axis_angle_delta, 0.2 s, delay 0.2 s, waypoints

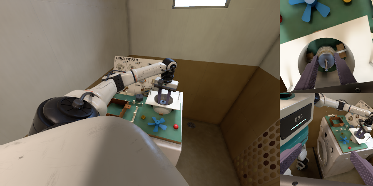R 335 -118 442, -26 77 -58, 92 38 8, 128. L 494 491 69, 0 0 -100, -59 81 0, 41. Base. Head 63 36. Camera 110 78 537, 37 72 -58, 89 -46 0

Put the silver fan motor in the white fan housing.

right position: 0.0 0.0 0.0
left position: 0.0 0.0 -0.2; rotation: -0.91 -0.41 -0.01 0.7; gripper: 5.6
base: 0.0 0.0 0.1
